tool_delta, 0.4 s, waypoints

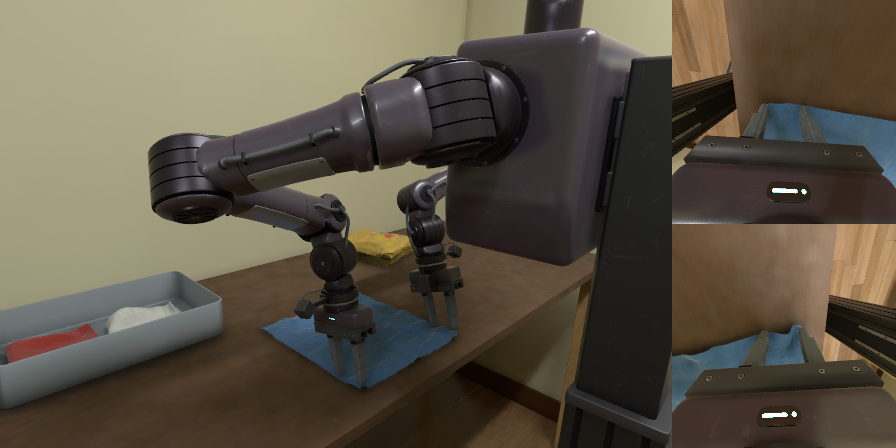R 248 448 893, 21 95 -25, 65 -32 -68, 43. L 35 450 698, 16 97 -15, -67 22 71, 44. Base. Camera 1271, 0 25 97, 100 -2 0

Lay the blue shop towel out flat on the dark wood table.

R500504502500500500501 L500496503500500500501 B500500500
